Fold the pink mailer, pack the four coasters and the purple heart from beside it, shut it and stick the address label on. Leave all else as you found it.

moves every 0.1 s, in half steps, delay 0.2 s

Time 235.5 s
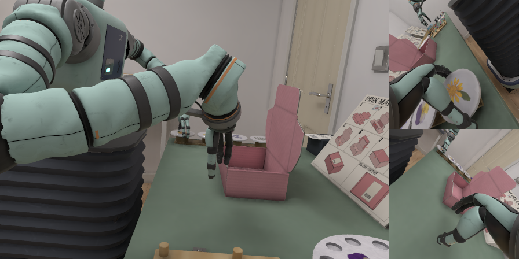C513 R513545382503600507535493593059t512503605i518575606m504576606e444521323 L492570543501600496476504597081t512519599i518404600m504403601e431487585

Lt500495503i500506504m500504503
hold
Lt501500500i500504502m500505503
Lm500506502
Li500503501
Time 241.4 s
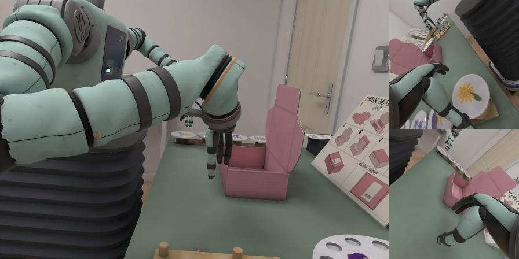C513 R513545382503600507535493593059t512503605i518575606m504576606e444521323 L494559539501600496476504597081t513528592i518393593m504393594e434477585

L500540496t500497502i500503501m500501500e500548504
L498534498t500489505i500510504m500505502
L498526498t500499500i500500501m500502501
L498514498t500494503i500504502m500503501
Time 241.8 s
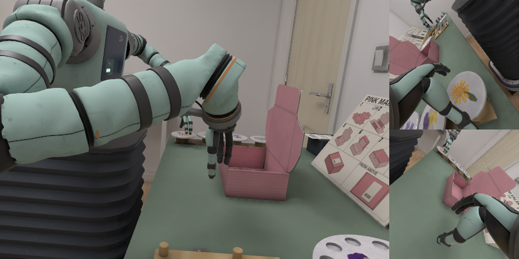C513 R513546382503600507535493593059t512503605i518575606m504576606e444521323 L494568538500600496476504597081t513524595i518398596m504396596e434487585

L498504498t500492504i500505502m500503501
Lt500494503i500505502m500502501
Lm500502502
Lt500495502i500505503m500503502
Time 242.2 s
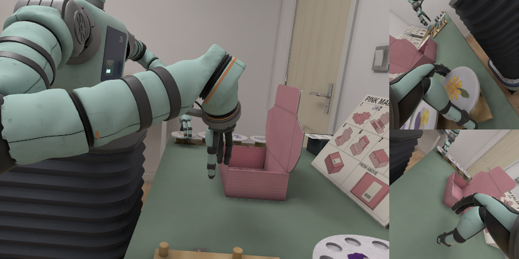C513 R513545382503600507535493593059t512503605i518575606m504576606e444521323 L494571538501600496476504597081t513517599i518403598m504401597e434489585

Lt500493503i499506503m500504502
Li499506503
Lt500491503i499507503m500503501
Lt501489504i500510504m500504502
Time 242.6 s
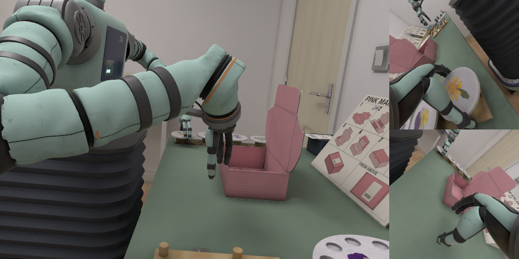C513 R513545382503600507535493593059t512503605i518575606m504576606e444521323 L494571538501600496476504597081t513516600i518404600m504404600e434489585

Lt501487504i500511504m500504502
Lt501485504i500512504m500505502
Lt500484504m500504502
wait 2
Lt501485504i499512504m500504501
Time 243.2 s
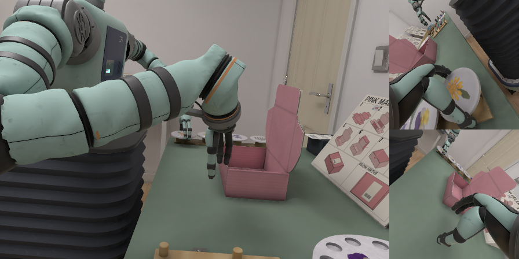C513 R513545382503600507535493593059t512503605i518575606m504576606e444521323 L494570538501600496476504597081t513514601i518405601m504407602e434489585

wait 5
L498494498
L498486498
L498480498
L500476498
